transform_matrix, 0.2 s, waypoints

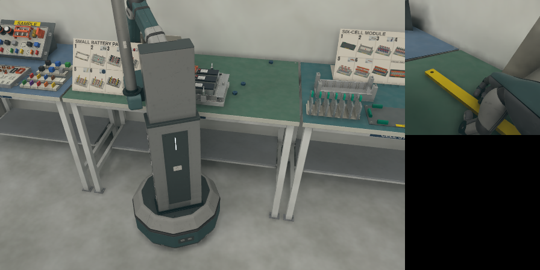R 646 175 838, 11 40 -91, 97 -26 0, 22, tips 17 21 106, 16 73 108, 6 44 74. Base. Camera -1541 209 1947, 76 -19 -63, -26 -97 -1
matrix: 0.232 0.967 0.108 0.646 0.882 -0.256 0.395 0.175 0.410 0.004 -0.912 0.838; gripper: 0.022; thumb: 0.017 0.021 0.106; index: 0.016 0.073 0.108; middle: 0.006 0.044 0.074
base: 0.000 0.000 0.000

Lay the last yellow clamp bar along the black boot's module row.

matrix: 0.231 0.967 0.110 0.646 0.882 -0.256 0.396 0.174 0.411 0.005 -0.912 0.834; gripper: 0.023
